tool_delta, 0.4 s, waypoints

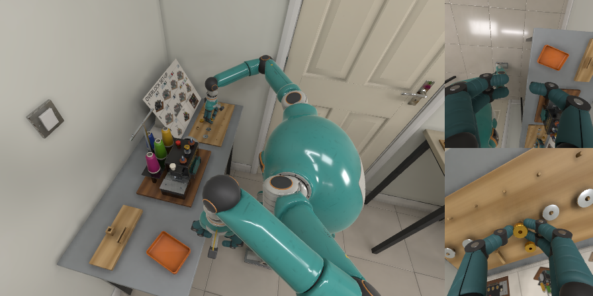R -29 872 995, 0 100 0, -57 0 -82, 15, tips 0 -16 145, 12 16 146, -12 16 146. L 11 605 213, -1 100 0, -97 -1 22, 30, tips 0 24 129, 12 -23 131, -12 -23 131. Base. Camera 918, 3 75 66, 100 -4 0

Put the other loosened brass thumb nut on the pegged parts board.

R501500513500500500486t500515494i500489496m500488496 L500500500500500500499t500500500i500500500m500500500
